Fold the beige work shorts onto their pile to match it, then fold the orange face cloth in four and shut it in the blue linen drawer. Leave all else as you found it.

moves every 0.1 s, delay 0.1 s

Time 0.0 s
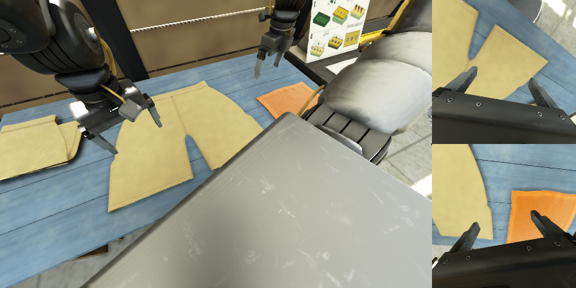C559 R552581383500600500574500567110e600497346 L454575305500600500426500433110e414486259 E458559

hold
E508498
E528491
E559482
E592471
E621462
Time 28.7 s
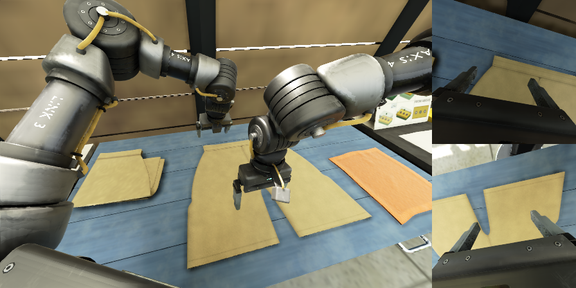C542 R532594300503599487403500476110e588501301 L500596379490591541597500524110e455507333 E512542

hold
hold
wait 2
E497504
E486519
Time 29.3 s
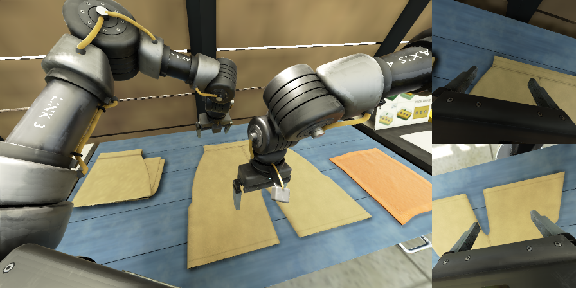C542 R532594300503599487403500476110e588501301 L500596379490591541597500524110e455507333 E512542

E474536
E469543
E477533
hold
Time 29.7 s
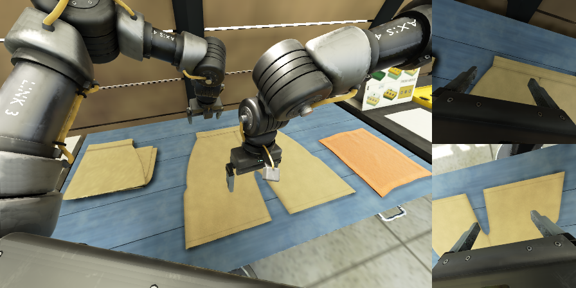C549 R526592305504599487406500467110e581499310 L486594380486591540594500533110e445505330 E507550

hold
hold
hold
hold
hold
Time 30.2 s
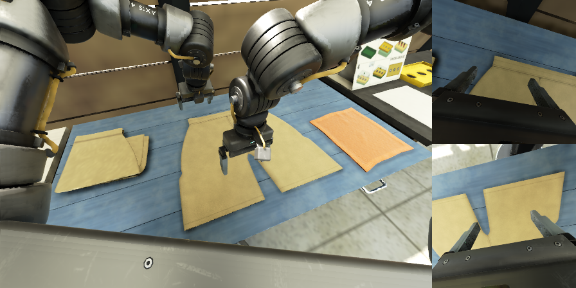C552 R524591306505599487407500464110e579498313 L482593380485591540593500536110e443505329 E505552

R491502494500500500496 L499503501500500500496
R482505488500500500490 L499506503500500500490
R475507484 L497508505
R472508483500501500488 L497509505500501500491
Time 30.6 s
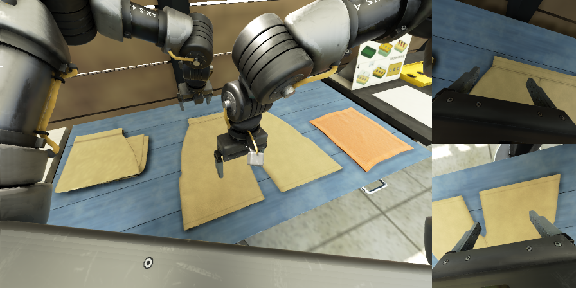C552 R518593302505599487407500464100e572499314 L481595381485591539593500536100e443506330 E505552

R470509482 L497511505
R469511481500500500492 L498513505500500500492
R469513481500500500500 L498514506500500500500
R470515481500500500491 L498514505500501500491
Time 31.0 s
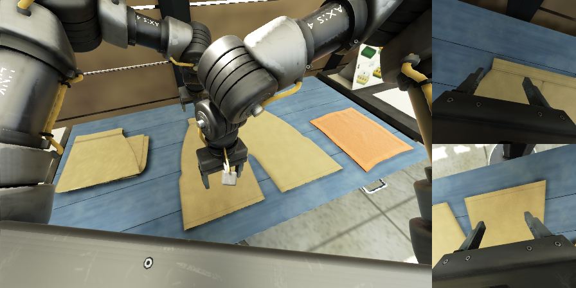C552 R505597295505599487406500465085e558503316 L480600383485591539594500535085e443510332 E505552

R471516482500501500500 L498516505
R473518483500501500491 L498517505500500500491
R476519485e469512498 L498517504500500500500
R479520487500500500492 L499517504500501500492
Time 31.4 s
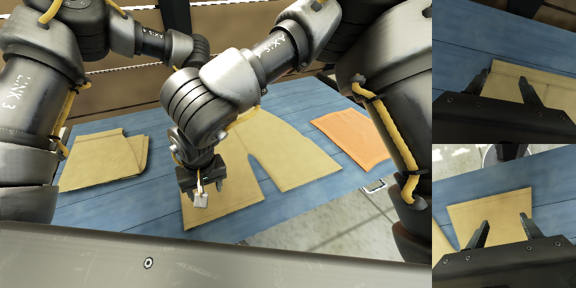C552 R494605288505599487406500466067e544508316 L480607385485591539594501535067e443515334 E505552

R483520488 L499518503
R485521490500501501493 L499518502500500500492e496520507
R489520493 L499517502
R491520495 L499517502500500500500
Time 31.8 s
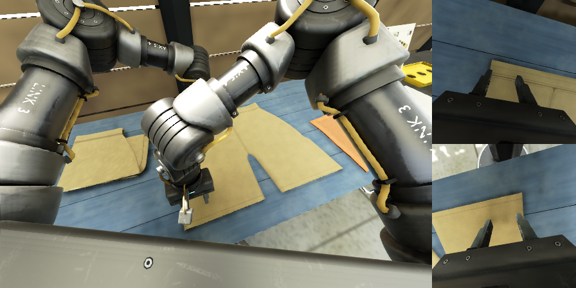C552 R488613283505599487406500467052e534515315 L479614387485591539594501534051e442522336 E505552

R494518496e490521503 L500515501
R497517497e495527507 L500514500
R498515499e498532509 L500512500
R499514500e499531508 L500510501
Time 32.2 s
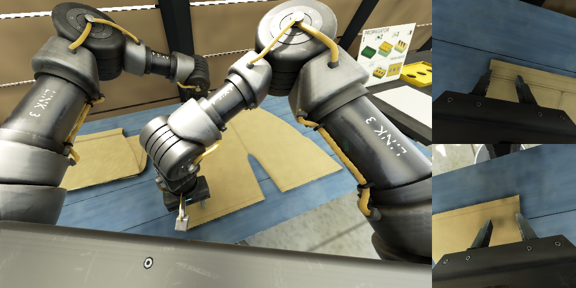C552 R486620282505599487406500466052e532525318 L479620387485591539594501534051e442526337 E505552

Re500521505 L500507500
R500503499
hold
hold
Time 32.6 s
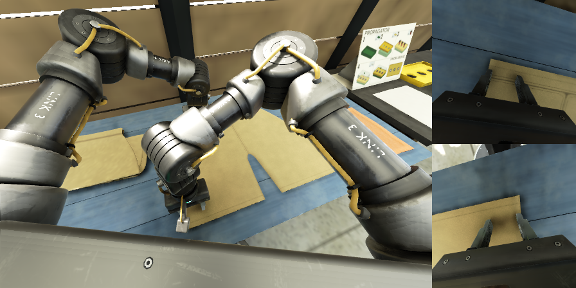C552 R486623282505599487406500466052e532530319 L479622387485591539594501534051e442527338 E505552

R501502500 L501502500
R501504501 L501504500
R501506501 L501505500
R500506500e499508501 L501505500
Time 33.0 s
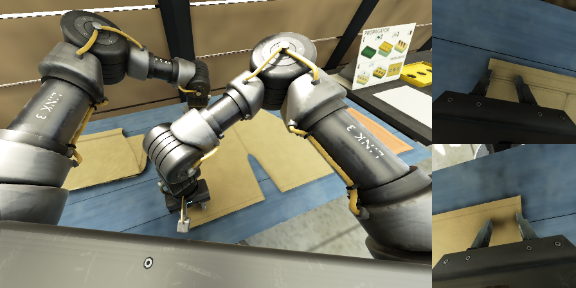C552 R486624282505599487406500466052e532531319 L479623387485591539594501534051e443528338 E505552

R500506500e499509501 L501506500
R501505500e500508501 L501505500500501500497
R501503500500500500497 L500504500
R501503500500500500496 L500504500500500500500
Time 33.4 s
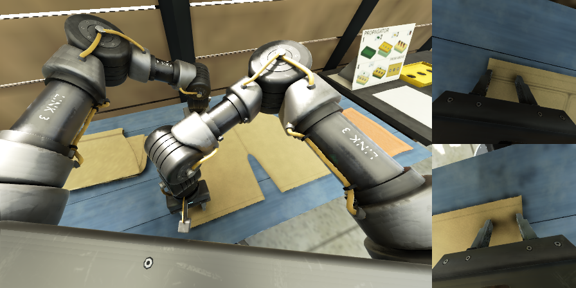C552 R486625283505599487406500466052e532534320 L479624388486591540594500533049e443529338 E505552

R501503500500500500508
hold
hold
hold
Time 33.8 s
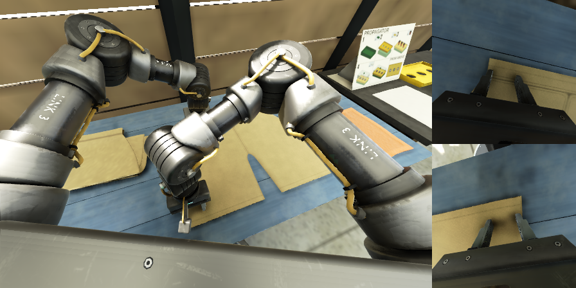C552 R486625283504599488406500466049e532534320 L479624387485590540594500534048e443529338 E505552

L500504500499500500503
hold
hold
R501503501499500499494 L500504500499500500492
R502503501499500499490 L501504501499500500490
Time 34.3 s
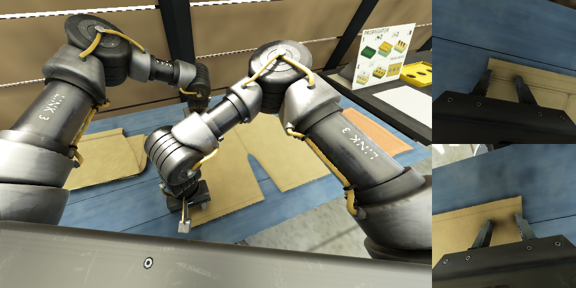C552 R486625283505599488406500466049e532534320 L479624388486591540594500534049e443529338 E505552

R503503501 L503504501
R504503501500500500493 L503504501500500501492
R504503502 L503504502
R504503502499500500496 L502503502500500500496
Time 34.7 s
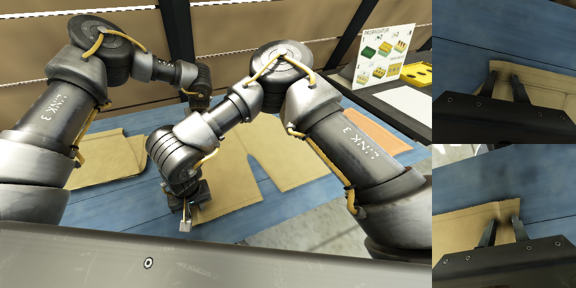C552 R487625283505599488406500466033e533534320 L481624388485590540594501534033e445529338 E505552

R504503501 L503504502
R504503501500500500494 L503504502499500500494
R504503501 L503503502
R504503501499500500496 L503503501500500500495
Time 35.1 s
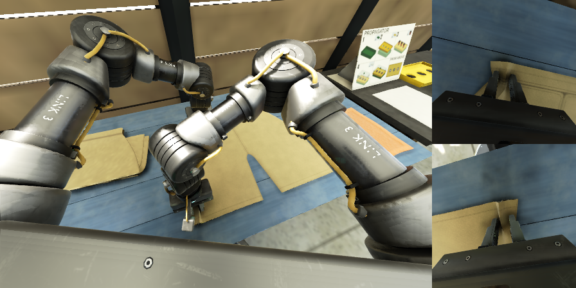C552 R488625284504599488406500466023e534534321 L482624388485591540594501534023e446530338 E505552

R504503502 L503503502500500500500
R504503501499500499494 L503503502500500500495
R504503501500500499500 L503503502
R504503501500500500495 L502503502500500500495
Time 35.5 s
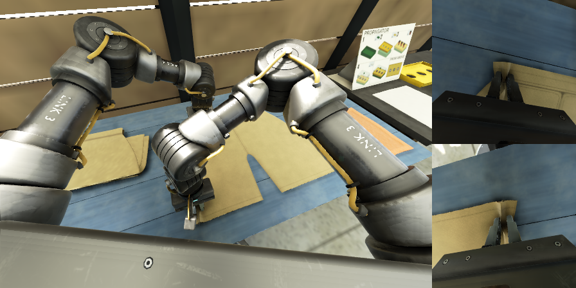C552 R489625284505599487406500466015e535533321 L483624389485590540594501534014e447530338 E505552

R505503501 L503503502
R505503501499500500494 L503503502499500500497
R504503502499500499494 L503503502
R504503502 L503503502
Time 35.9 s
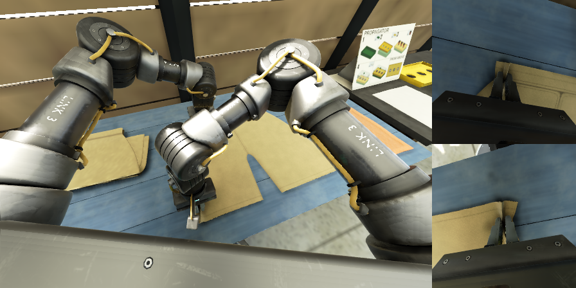C552 R490625284504599487406500466009e536534322 L484624389485591539594501534007e448530338 E505552

hold
hold
hold
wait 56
R502487500500500501500 L501494501501500500500
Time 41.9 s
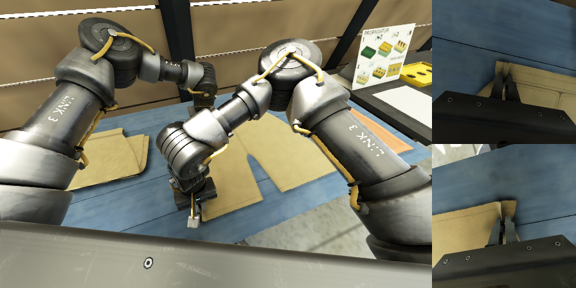C552 R491625285505599487406500466007e537533322 L484624389485591539594501534007e448530338 E505552

R503472500500500503500 L502485501501500501500
R505464501500500503500 L503479502
R506464501499500503500 L504478501501500501500
R508465502499500503500 L504479502501500501500
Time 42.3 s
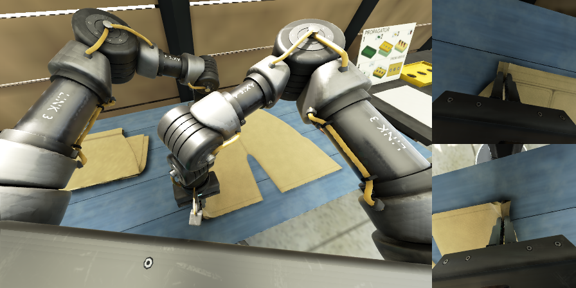C552 R492614285501599487406497466005e541527322 L485618389484590540594502534006e449527337 E505552

R510467503499500503500 L505481502500500502500
R513468505499500503500 L507482503500500502500
R514469505499500504500 L509482503
R516469505499500504500 L509482503501500502500
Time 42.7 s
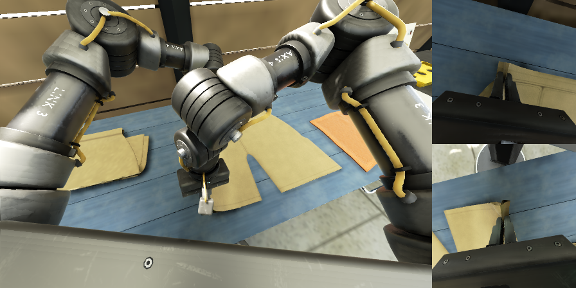C552 R497599287496599486406491466005e555516321 L488609390482590540594504533006e452521335 E505552

R518471505499500503500 L510483504
R520471507499500503500 L512484504501500502500
R522473508500500503500 L512484504
R524474508500501503500 L513485505501500501500
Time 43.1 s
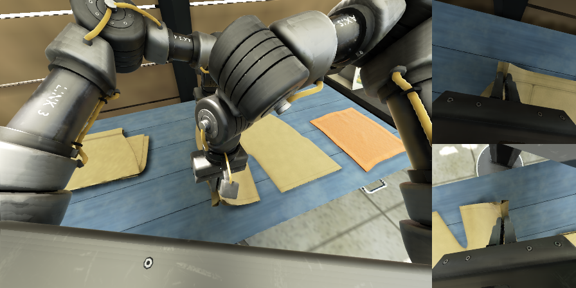C552 R505587289491599485407486466004e570509320 L492603392480589541594506534006e459519333 E505552

R525475508499500503500 L514485506501500501500
R526477509499500503500e544489490 L515487506501500502500
R528479510499500503500e544491488 L516487506501500502500
R530481510499500503500e545493486 L517489506
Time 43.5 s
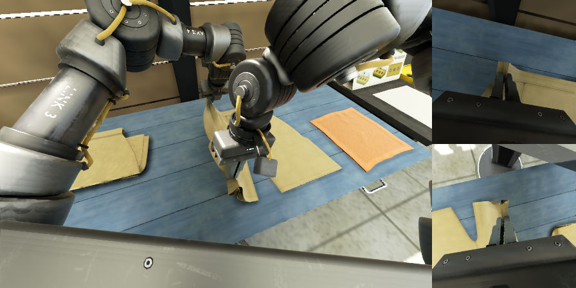C552 R516578293486598485407482467004e587505316 L498597394478588542594507534006e467518331 E505552

R531482510499500503500e544497485 L518490506501500501500
R532483511499500503500 L518491506501500502500
R530486510500500503500e541497481 L517492506
R519492506500500502500e526496486 L511495504
